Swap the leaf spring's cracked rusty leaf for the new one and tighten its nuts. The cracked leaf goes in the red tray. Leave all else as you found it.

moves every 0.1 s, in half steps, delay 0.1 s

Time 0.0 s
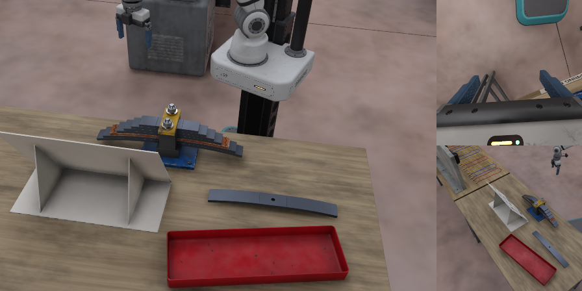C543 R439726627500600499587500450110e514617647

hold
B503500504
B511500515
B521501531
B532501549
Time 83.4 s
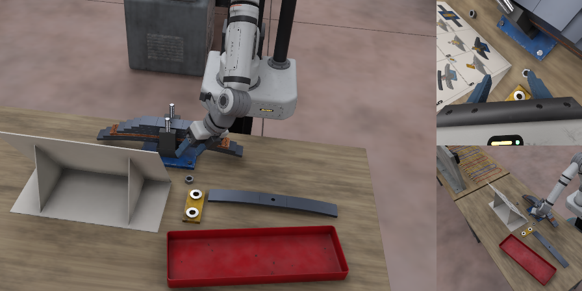C543 R491740498449586506573539556066e529626563

R482464598562448552500
R484486594563458548500
R486504584561466545500
R489514568550474535500
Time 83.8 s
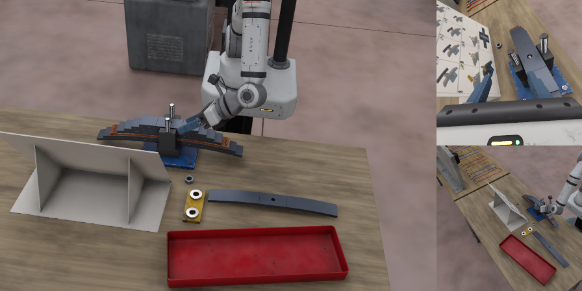C543 R486731520418556510527524593066e534623568

R493516548537484524500
R496510527523492513500
R497504512
hold
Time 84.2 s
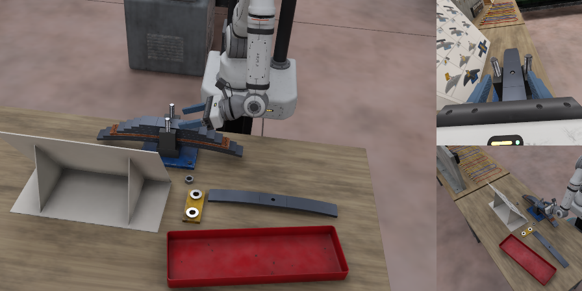C543 R485733530408537511512501599066e537627561

hold
hold
R497506501
R494514504499502502500
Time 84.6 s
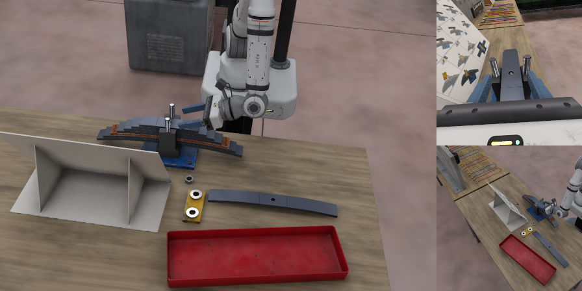C543 R484733531407536511512500599066e537627561

R493524505
R491528505500502500500
R494524504
R497518501
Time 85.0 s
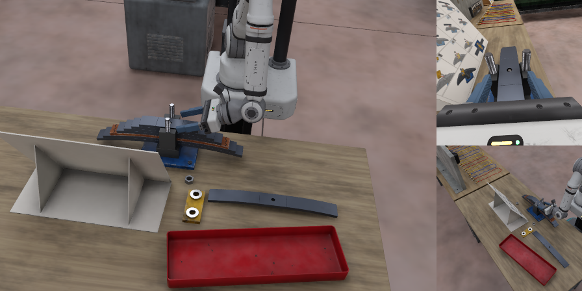C543 R483738532407536512513500599066e536630556

hold
hold
hold
R500500500500500500460
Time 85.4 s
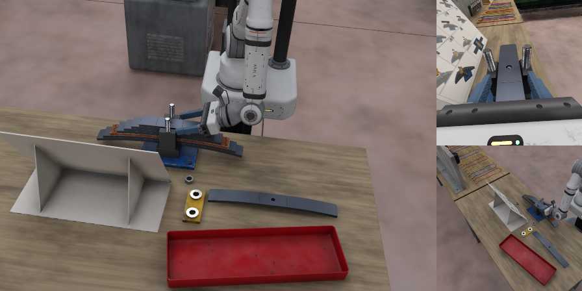C543 R483740532407536512513500599066e536632554

R500500500500500500460
R500500500500500500460
hold
R500500500500500500460
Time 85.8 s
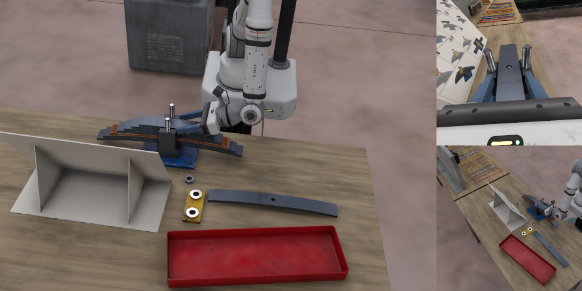C543 R483740532407536512513500599052e536632554

R500500500500500500460
R500500500500500500490
R500500500500500500490
R500498500500500500490
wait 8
R500492500
R500484500
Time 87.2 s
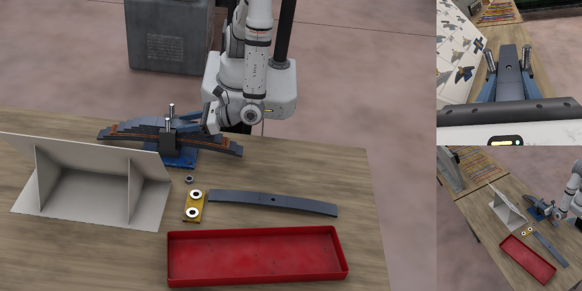C543 R483740532408536512513500599045e536632554

R500468500
R502450501
R502428501
R503414499500500504500
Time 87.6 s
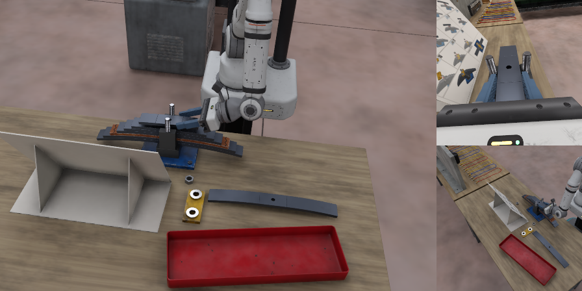C543 R483735532408537512513500599045e536628560

R508404497
R520406494
R538420485
R553438477
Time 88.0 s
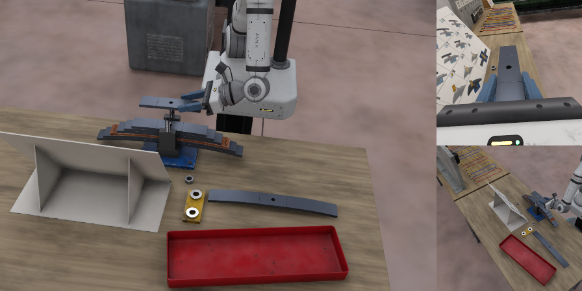C543 R485718531408537512513500599045e536620575

R573462468
R588484465
R599504461
R600520459
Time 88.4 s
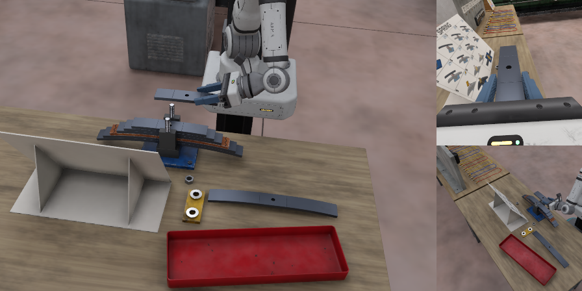C543 R498709526408537512513500599045e541619578

R599534461
R598544463
R596550462
R594554461
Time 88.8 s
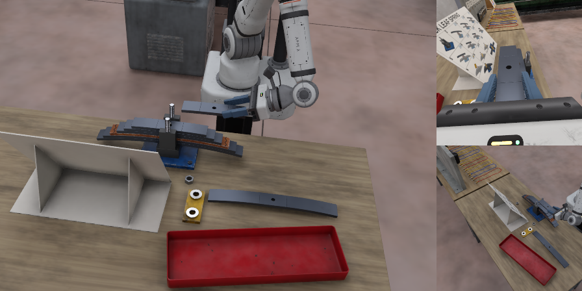C543 R515714519408537513513500599045e551625568

R593560463
R590564465
R581570470
R568578473
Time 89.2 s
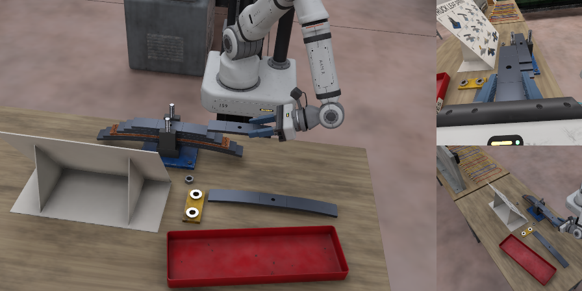C543 R537726510408537513513500599045e563635557

R552588479
R540596486
R524600492
R511598496
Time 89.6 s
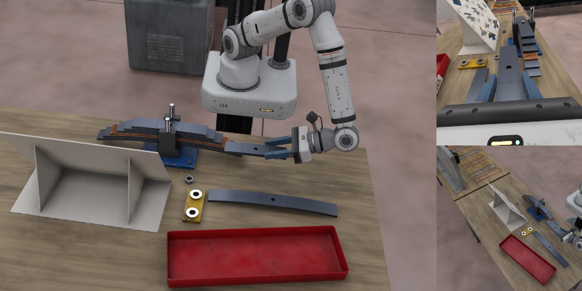C543 R548743506408537512513500599045e574649547

R503588499
R499574502
R499554502
R499536502
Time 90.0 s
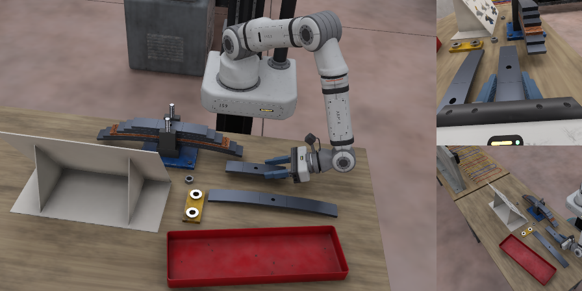C543 R550761505408537512513500599045e579662539

R499518502
R501508503
R502504501
hold
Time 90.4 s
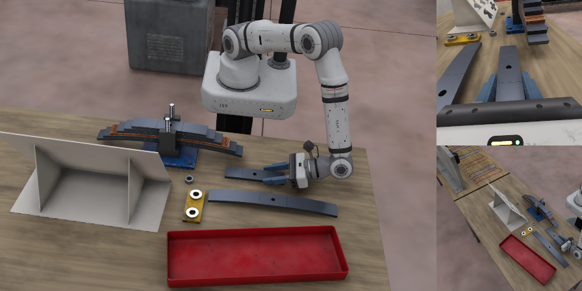C543 R550766505407536512513500599045e580666537

R502502501499500502500
hold
hold
R500498500500500500500
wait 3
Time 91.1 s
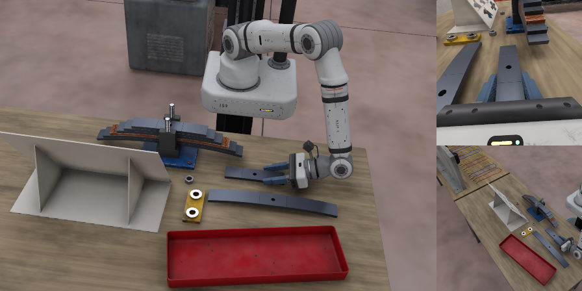C543 R550767505408536513513499599045e580666538

hold
hold
hold
hold
R500500500500500500513
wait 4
